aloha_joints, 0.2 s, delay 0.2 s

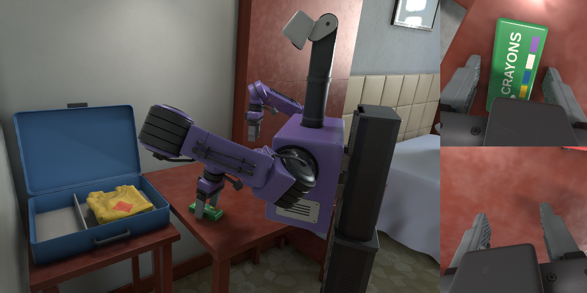R joints 147 99 59 135 -14 -151 103, 321 -361 222, 1 0 -100, 0 -100 0, 60. L joints 122 35 57 137 -72 -73 110, 345 83 81, 19 -3 -98, -16 -99 0, 75. Torso joints 619. Base. Camera -8 846 587, 36 -88 -32, -92 -39 4
[2.128, 0.604, 1.003, 2.398, -1.264, -1.277, 1.912, 0.80, 2.571, 1.733, 1.036, 2.351, -0.252, -2.629, 1.800, 0.64, 0.619, 0.000, 0.000, 0.000]

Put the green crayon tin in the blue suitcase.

[2.124, 0.602, 0.999, 2.399, -1.277, -1.272, 1.913, 0.80, 2.570, 1.733, 1.036, 2.351, -0.252, -2.629, 1.799, 0.64, 0.619, 0.000, 0.000, 0.000]
